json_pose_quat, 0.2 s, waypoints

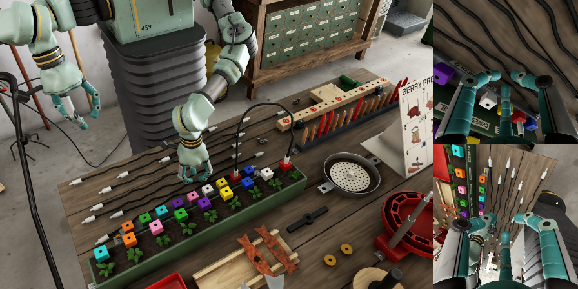R 411 -341 298, 18 12 -98, -95 28 -14, 36, tips 0 -27 146, 22 13 146, -22 13 146. L 519 -99 39, 0 0 -100, -96 29 0, 22, tips 0 19 147, 16 -10 147, -16 -10 147. Base. Camera 1105 -363 802, -62 36 -70, 51 86 0
{"right": {"position": [0.411, -0.341, 0.298], "rotation": [0.111, -0.601, 0.792, -0.006], "gripper": 0.036, "thumb": [0.000, -0.027, 0.146], "index": [0.022, 0.013, 0.146], "middle": [-0.022, 0.013, 0.146]}, "left": {"position": [0.519, -0.099, 0.039], "rotation": [0.001, -0.596, 0.803, 0.001], "gripper": 0.022, "thumb": [0.000, 0.019, 0.147], "index": [0.016, -0.010, 0.147], "middle": [-0.016, -0.010, 0.147]}, "base": [0.000, 0.000, 0.000]}

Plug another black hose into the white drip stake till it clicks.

{"right": {"position": [0.411, -0.340, 0.299], "rotation": [0.103, -0.642, 0.760, -0.002], "index": [0.022, 0.012, 0.146], "middle": [-0.023, 0.013, 0.146]}, "left": {"position": [0.519, -0.102, 0.018], "rotation": [0.002, -0.595, 0.804, 0.000], "index": [0.017, -0.010, 0.147], "middle": [-0.017, -0.010, 0.147]}}
